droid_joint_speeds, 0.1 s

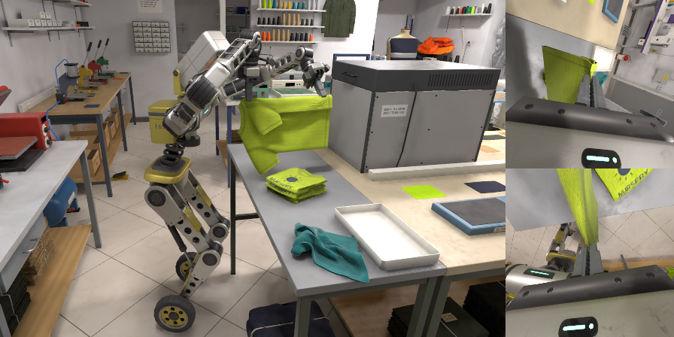R joints 136 46 -86 98 135 -114 44, 320 -189 1211, -2 10 -99, 36 -93 -10, 4. L joints 114 5 -82 43 111 -71 64, 608 -56 1207, 39 -59 -71, 20 -70 69, 4. Torso joints 354. Base. Camera 456 -1490 1457, -8 92 -38, 100 10 2

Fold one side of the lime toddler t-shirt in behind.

[0.00, 0.00, 0.00, 0.00, 0.00, 0.00, 0.00, 0.99, 0.00, 0.00, 0.00, 0.00, 0.00, 0.00, 0.00, 0.98, 0.000, 0.000, 0.000, 0.00]
